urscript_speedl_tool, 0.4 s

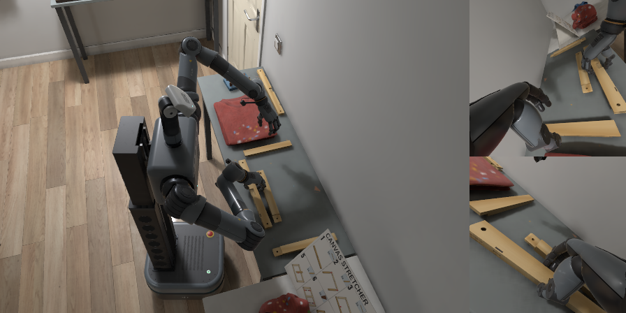R 110 1550 1003, 1 100 0, 95 -1 30, 34, tips 17 23 123, 26 74 124, 6 75 124, -15 77 121. L 179 1410 1257, 0 100 0, -70 0 71, 56, tips 17 -11 124, 27 -82 125, 6 -83 125, -16 -83 121. Base. Camera 1575, 1 79 61, 100 -2 0

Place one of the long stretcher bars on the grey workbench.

speedl(in_tool([0.000, 0.000, 0.000, 0.00, 0.00, 0.00]), a=5) # right
rq_move(139) # right
set_thumb([0.000, -0.001, -0.001]) # right
set_index([0.000, 0.000, 0.000]) # right
set_middle([0.000, 0.000, 0.000]) # right
set_ring([0.000, 0.000, 0.000]) # right
speedl(in_tool([0.000, 0.000, 0.000, 0.00, 0.00, 0.00]), a=5) # left
rq_move(107) # left
set_thumb([0.000, 0.000, 0.000]) # left
set_index([0.000, 0.000, 0.000]) # left
set_middle([0.000, 0.000, 0.000]) # left
set_ring([0.000, 0.000, 0.000]) # left
set_base([0.000, 0.000, 0.000])
